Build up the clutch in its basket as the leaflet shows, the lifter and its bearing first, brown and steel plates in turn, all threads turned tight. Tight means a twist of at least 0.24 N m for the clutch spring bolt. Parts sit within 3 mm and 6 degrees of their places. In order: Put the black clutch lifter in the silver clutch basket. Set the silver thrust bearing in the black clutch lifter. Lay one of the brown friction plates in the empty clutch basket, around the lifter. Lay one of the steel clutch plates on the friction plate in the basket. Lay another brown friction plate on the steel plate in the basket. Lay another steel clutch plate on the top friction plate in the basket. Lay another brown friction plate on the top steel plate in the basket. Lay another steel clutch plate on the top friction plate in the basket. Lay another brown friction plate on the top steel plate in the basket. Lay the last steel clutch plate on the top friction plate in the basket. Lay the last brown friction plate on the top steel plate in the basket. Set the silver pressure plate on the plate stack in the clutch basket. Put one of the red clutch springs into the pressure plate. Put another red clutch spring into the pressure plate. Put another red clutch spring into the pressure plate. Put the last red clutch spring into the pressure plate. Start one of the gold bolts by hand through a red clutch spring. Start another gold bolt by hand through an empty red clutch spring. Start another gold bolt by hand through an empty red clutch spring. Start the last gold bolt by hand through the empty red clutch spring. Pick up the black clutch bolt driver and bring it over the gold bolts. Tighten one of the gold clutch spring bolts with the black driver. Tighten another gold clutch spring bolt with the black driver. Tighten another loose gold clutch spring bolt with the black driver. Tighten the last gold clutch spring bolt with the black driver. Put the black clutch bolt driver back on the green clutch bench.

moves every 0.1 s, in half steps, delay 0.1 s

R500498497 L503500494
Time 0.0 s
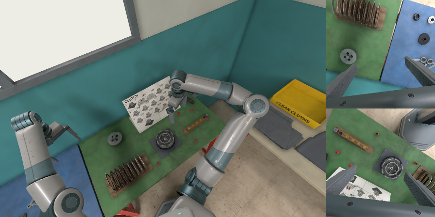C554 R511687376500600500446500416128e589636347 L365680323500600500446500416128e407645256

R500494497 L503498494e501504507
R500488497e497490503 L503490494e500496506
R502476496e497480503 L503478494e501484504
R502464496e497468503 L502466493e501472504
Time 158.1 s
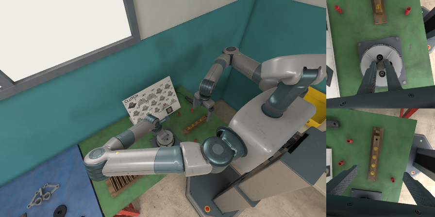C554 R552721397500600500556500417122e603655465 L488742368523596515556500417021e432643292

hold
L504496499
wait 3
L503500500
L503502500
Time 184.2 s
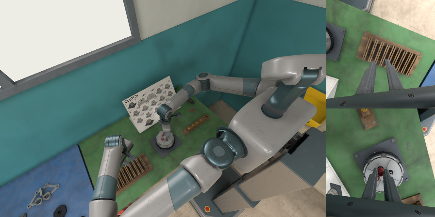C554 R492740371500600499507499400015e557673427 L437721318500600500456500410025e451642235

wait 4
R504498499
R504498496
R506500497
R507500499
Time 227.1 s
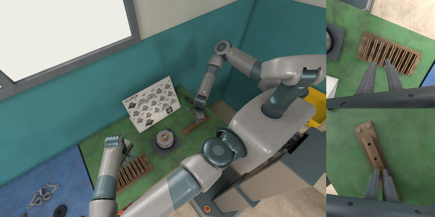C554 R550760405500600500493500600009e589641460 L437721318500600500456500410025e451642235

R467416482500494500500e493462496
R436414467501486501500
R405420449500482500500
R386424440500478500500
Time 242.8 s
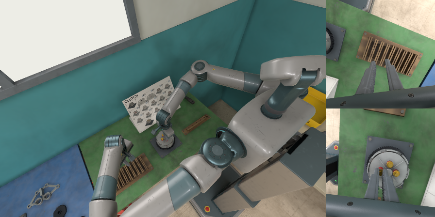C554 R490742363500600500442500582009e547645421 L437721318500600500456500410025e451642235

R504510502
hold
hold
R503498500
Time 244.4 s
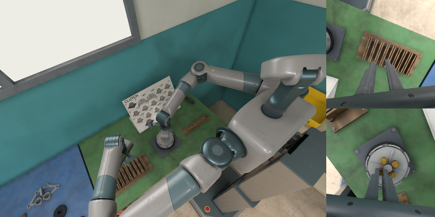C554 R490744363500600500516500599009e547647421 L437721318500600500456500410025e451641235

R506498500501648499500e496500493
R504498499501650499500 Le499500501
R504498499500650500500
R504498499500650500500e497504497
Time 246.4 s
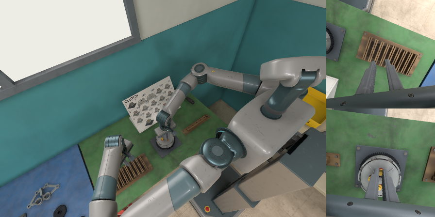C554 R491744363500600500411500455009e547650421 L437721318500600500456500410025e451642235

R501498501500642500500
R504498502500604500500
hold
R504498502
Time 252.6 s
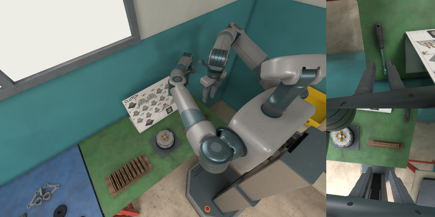C554 R554668386500600500584500554046e593616459 L533732481500600500421500438028e512653399

hold
R500500494
R500508494e500516503 L499508496e506510500
R499524496e500532503 L499522496e506526500
R500544497e500550503 L500542494e507544502
R500560497e501564504 L500558497e510558502
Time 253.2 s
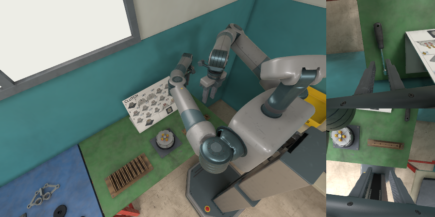C554 R554670386500600500584500554046e593617459 L533733481500600500421500438028e511654399

R500564497e501568504 L500562497e510564502
R500562497e503568503 L500562497e510564502
R500558497e501566501 L502558496e507564502
R500558497e501566501 L502558496e507564502
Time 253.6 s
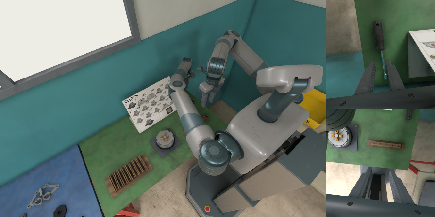C554 R554680386500600500584500554046e593627459 L533743481500600500421500438028e512663399

R499558496e501564501 L502556496e507564502
R499558496e501564501 L499556496e506562500
R500548497e503556500 L499546496e504556502
R500534497e504544502 L499532496e503544500
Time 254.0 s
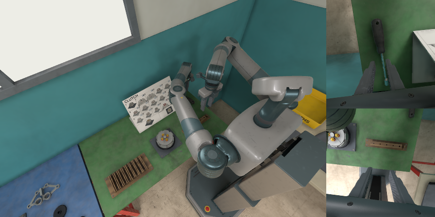C554 R554689386500600500584500554046e593636459 L533752481500600500421500438028e512672399

hold
hold
hold
hold
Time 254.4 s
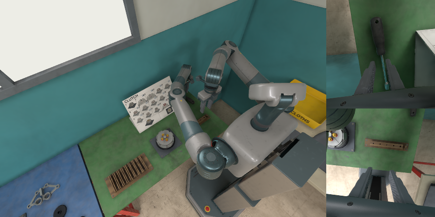C554 R554693386500600500584500553046e593641459 L533757481500600500421500438028e511677399

hold
L497516494
L495532491500498500500
L493542490
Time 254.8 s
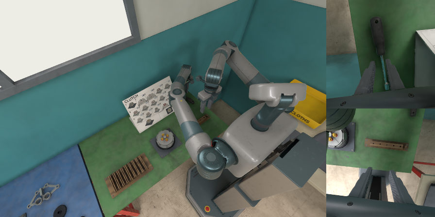C554 R554694386500600500584500554046e593641459 L533758480500600500421500438028e511677399

L495542491
L496538493
L497532494
L500522494
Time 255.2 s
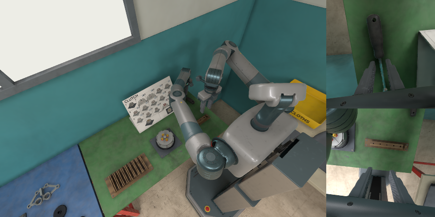C554 R554694386500600500584500554046e593641459 L532765480500600500422500438028e511681398

hold
L500502497
L500500497500500500472
hold
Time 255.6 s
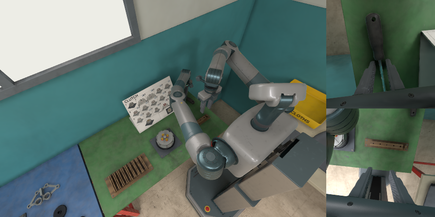C554 R554694386500600500584500554046e593641459 L532767480500600500422500438028e512683398

L499498496
hold
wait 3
L500486497
L500476497
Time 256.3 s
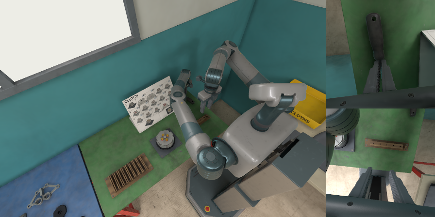C554 R554694386500600500584500554046e593641459 L532767480500600500422500438006e512683398

L502466496
L500462494
L500460494
L500460494
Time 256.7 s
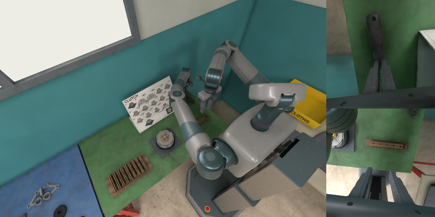C554 R554694386500600500584500554046e593641459 L532763480500600500422500438006e511681398

L503458494
L504458493
L505458490
L505458490
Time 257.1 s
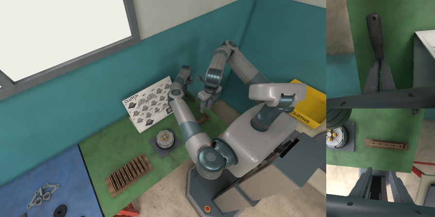C554 R554694386500600500584500554046e593641459 L532757479500600500422500438006e509677398

L503458489
L503458489
L505458487
L508458485
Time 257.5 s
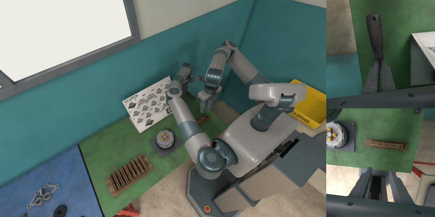C554 R554694386500600500584500554046e593641459 L533751478500600500422500438006e507674398

L510460482
L512460481
L510460482
L510460482
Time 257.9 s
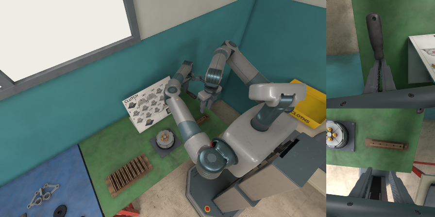C554 R554694386500600500584500554046e593641459 L534745476500600500422500438006e504670397

L510460482
L512456478
L515432464500498497500
L520410448500496494500
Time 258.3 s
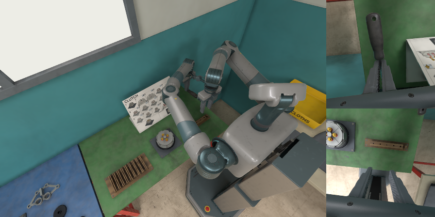C554 R554694386500600500584500554046e593641459 L536739474500600500422500438006e501666396

L517412443500494492500
L509432448499494490500
L501456455496494490500
L497468462496494490500
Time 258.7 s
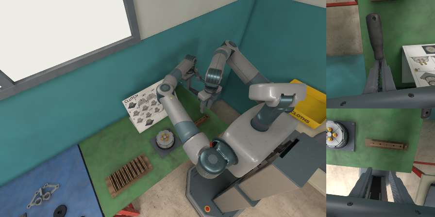C554 R554694386500600500584500554046e593641459 L538727466503600500424503436006e493659392

L496472463496492490500
L497474462498492489500
L493476460499492487500
L490480457498490486500
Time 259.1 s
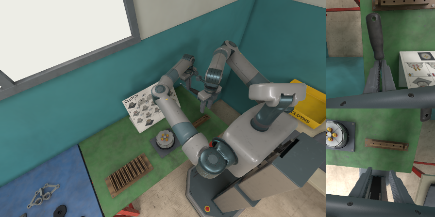C554 R554694386500600500584500553046e593641459 L538722461509600499426505433006e487658389

L486484456496490484500
R495494494 L484486454498488483500
R465474486 L484486454498490483500
R429448474e464440462 L484486454498488483500
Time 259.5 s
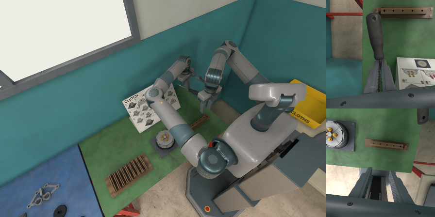C554 R553694386500600500584500554046e593641459 L536720454517599498431510429006e479659384

R399428463e448422445 L484488457498490483500
R387422458e440420433 L483492458496488484500
R383424457 L481496460498490486500
R381430458 L483496461498490486500
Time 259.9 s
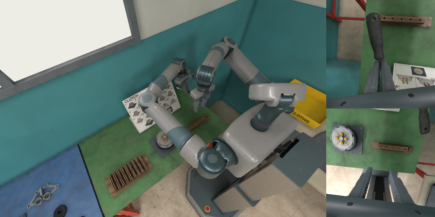C554 R540684382500600500584500553046e585631451 L533718448526597498437516424006e470661378

R380440459e433454423 L483496464498490486500
R378452458501500501500e438446416 L484496463496490484500
R374466456e435458413 L484496463498490483500
R373476455e428478411 L482494457496488481500
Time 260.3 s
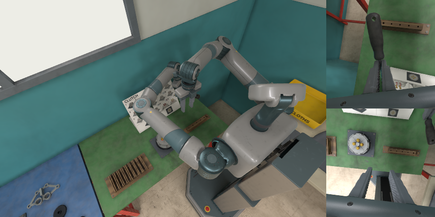C554 R521674376501600500584499553046e574623439 L530718442533594499442519421006e463665371

R368492456e419502411 L467494432497480470500
R367502455e422498403 L451492401494470456500
R364512455e424496393 L435492375492462445500
R368516453e431500392 L425488362489458439500
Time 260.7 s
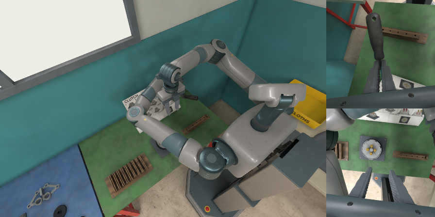C554 R500672370501600500584499554046e562620424 L525717433546589501454525415006e453670359

R405514466 L425486359489458436500
L427486360489458436500e439570272
L427484363491458437500
L424484366489458439500
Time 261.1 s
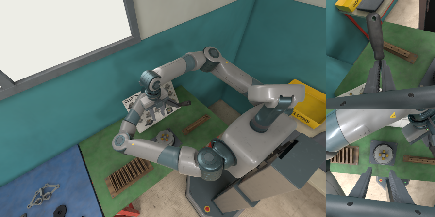C554 R482674364502600500584499554046e552620410 L512716411572568510484531406006e438683325

R504498502 L421484366489458439500
L417484364491458437500
L415484366491458437500
L414482367491458437500e536474302
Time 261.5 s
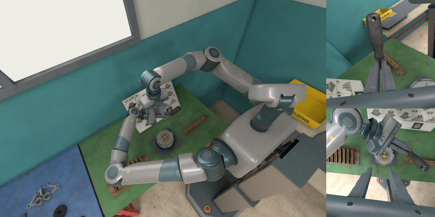C554 R482674364500600500584500554046e553619411 L499714391587542526517525405006e435689288

L416482373489458439500e541454324
L425484382490460443500
L457488419493468454500
L491492459495480469500
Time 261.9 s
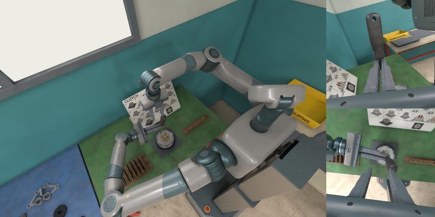C554 R482674364500600500584500554046e553620411 L485711370588514545545509411006e441684258

L513494491498490483500
hold
hold
hold
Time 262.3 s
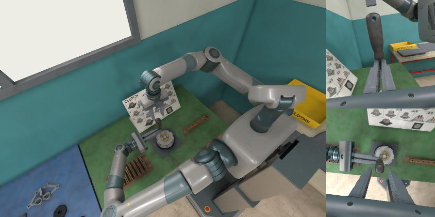C554 R482674364500600500584500554046e553620411 L483711365585503553553500415006e443680250

hold
hold
L504498499
R504498502
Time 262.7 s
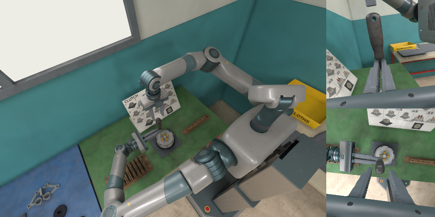C554 R482674364500600500584500554046e553620411 L484711365584503553553500415006e443680250

hold
hold
R506498500
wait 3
R503520497
R500542494499500501500
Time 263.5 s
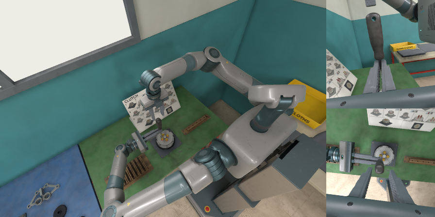C554 R482674365500600500584500554046e553620411 L484711365584503553553500415006e443680250

R500560494
R500564494
R502562496e490532510
R503562497e491528508
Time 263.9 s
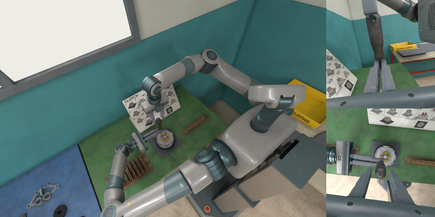C554 R482683364500600500584500554046e552624413 L484711365584503553553500415006e443680250

R504560499
R504558499
R503540500
R503522500
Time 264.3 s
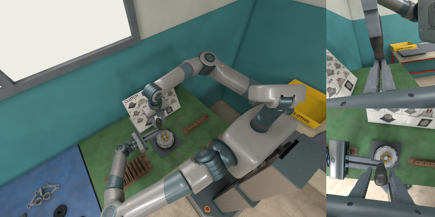C554 R482693364500600500584500554046e551628415 L484711365584503553553500415006e443680250

hold
R504500499500500500460
R504498499500500500460
R503498500500500500460
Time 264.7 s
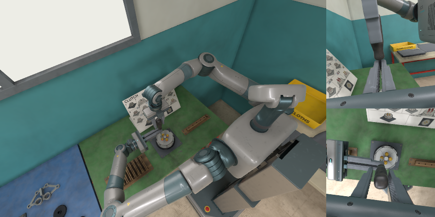C554 R482695364500600500584500554029e550630415 L484711365584503553553500415006e443680250

R503498500
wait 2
L503496500501500501516
hold
L503498500
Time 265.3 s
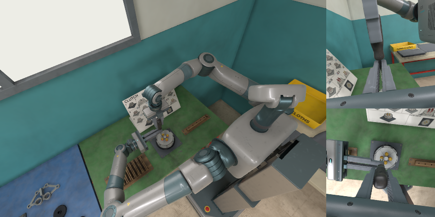C554 R482695364500600500584500554029e550630415 L484711365584503553553500416020e443680250

hold
L492498491500500500516
L472498479
L454496466500500500516
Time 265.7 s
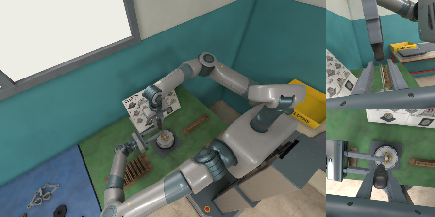C554 R482695364500600500584500554029e550630415 L483711365584503553553500415038e443680250

L443496460
L439494456500500500516
L439496456
L449496463
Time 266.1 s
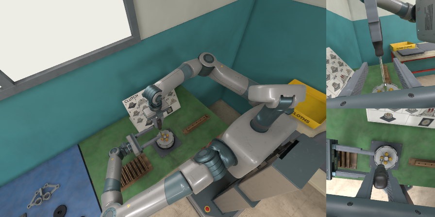C554 R482695364500600500584500554029e550630415 L475710359584503554554500416070e444678248

L470496476
L488496490
hold
hold
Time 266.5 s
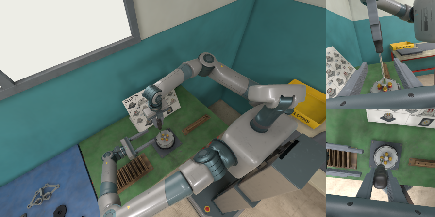C554 R482695364500600500584500554029e550630415 L468710355584503554554500416070e445676247

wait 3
L506498503
hold
L506498503
hold
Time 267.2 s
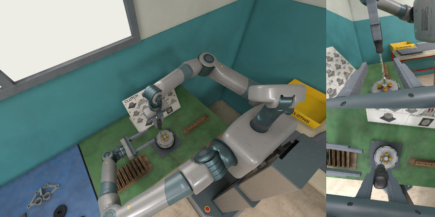C554 R482695364500600500584500554029e550630415 L468710355584503554554500416070e445677247

hold
R506500500501458501500 L503498500
R506502500501416501500e494520503
R508504500500382500500
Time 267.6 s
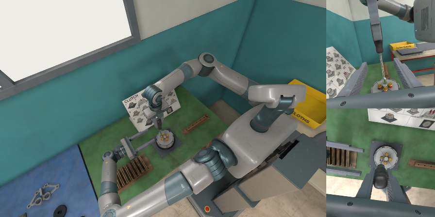C554 R482695364500600500579500561029e550631415 L468710355584503554554500416070e445677247

R507504502500370500500
R508504500500366500500e491534505
R507506499500366500500
R507514499500374500500
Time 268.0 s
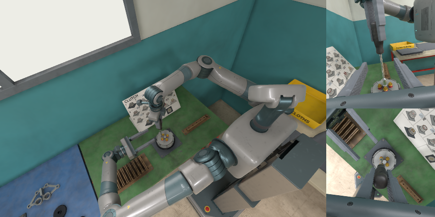C554 R482696364500600500521500598029e549636417 L468710355584503554554500416070e445677247

R507522499500388500500e491532503
R506520500500422500500e494524503
hold
R503502500500482500500
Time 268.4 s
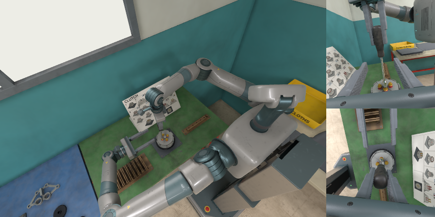C554 R483700364500600500464500593029e548640418 L468710355584503554554500416070e445677247

R504498499
R504498499
hold
hold
R503500500
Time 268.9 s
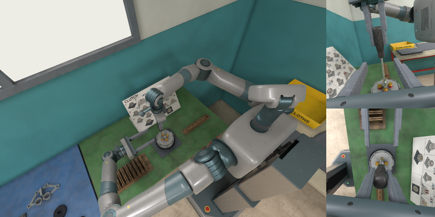C554 R483700364500600500460500592029e548641418 L468710355584503554554500416070e445677247

R503502500
R503504500
R503504500
R506504500
R506504500
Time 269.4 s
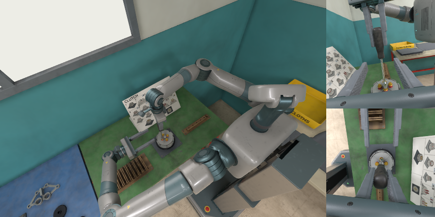C554 R483701364500600500460500592029e548641418 L468710355584503554554500416070e445677247

R506504500
R504504499
R504504499
R503504497
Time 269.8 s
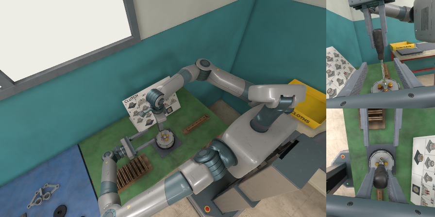C554 R483702364500600500460500592029e548642419 L468710355584503554554500416070e445677247

hold
hold
R501502499500548500500
R500502500500596500500e499490493
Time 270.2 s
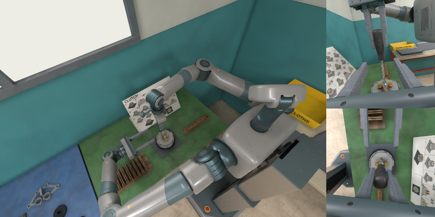C554 R483702364500600500460500592029e548642418 L468710355584503554554500416070e445677247

R499502499500638500500
R497502500500652500500e502478490
R499504501500658500500
R499504501500658500500e503472489
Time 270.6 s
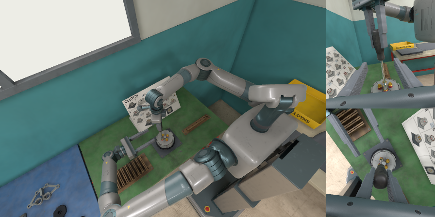C554 R482702364500600500518500598029e548640418 L468710355584503554554500416070e445677247

R500504503500660500500
R500504503500660500500
R501504504500660500500e503470489
R501504504500658500500
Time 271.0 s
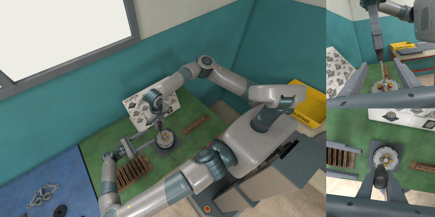C554 R482702364500600500587500550029e549635417 L468710355584503554554500416070e445677247

R503504506500658500500
R504504504501658501500e505466485
R504504504503660500500e508460482
R504504504501660499500
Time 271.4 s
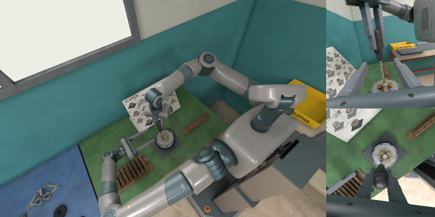C554 R482702365500600499594500467029e551630416 L468710355584503554554500416070e445677247

R507504504501660499500e508456476
R508504503501660499500e508454473
R510504502503658500500e509450469
R510504502501658499500e508452465
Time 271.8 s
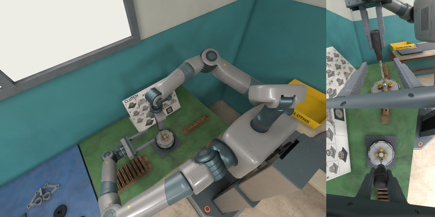C554 R482702366500600499536499407029e553622413 L468710355584503554554500416070e445677247

R508504500501658499500e507452461
R508504500501658499500
R509504497501652499500e501474472
R509504497501644499500e498492483
